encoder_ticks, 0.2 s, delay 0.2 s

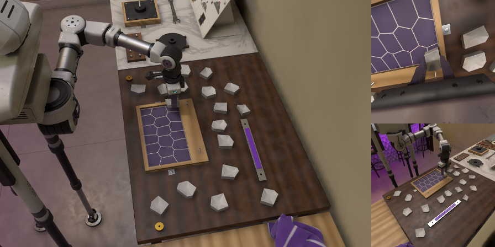R joints -91 98 92 118 84 84 147, 606 228 61, 1 -1 -100, -12 99 -1, 34. Torso joints 639. Base. Camera 574 -752 1154, 5 62 -78, 100 -8 0
1010,3163,3100,3391,3002,3000,3721,34,639,0,0,2048

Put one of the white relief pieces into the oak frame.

1007,3161,3104,3393,3006,2997,3724,0,639,0,0,2048
